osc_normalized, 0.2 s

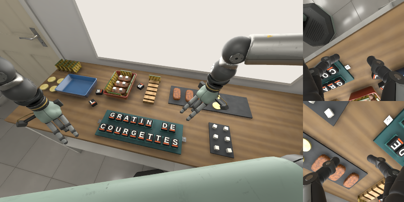R 421 -296 132, 0 1 -100, -39 92 1, 57, tips 0 -39 145, 23 103 129, 0 36 147, -23 102 129. L 424 358 128, -1 0 -100, 83 56 0, 57, tips 0 38 144, 23 -103 129, 0 -37 146, -23 -103 129. Base. Camera 126 -11 640, 58 -8 -81, -13 -99 0

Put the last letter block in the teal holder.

[0.002, -0.006, -0.001, 0.000, 0.000, 0.000, 0.07, 0.000, 0.000, 0.000, 0.000, 0.000, 0.000, 0.000, 0.000, 0.000, 0.000, 0.000, 0.000, 0.001, 0.004, -0.002, 0.000, 0.000, 0.000, 0.09, 0.000, 0.000, 0.000, 0.000, 0.000, 0.000, 0.000, 0.000, 0.000, 0.000, 0.000, 0.000, 0.000, 0.000, 0.000]
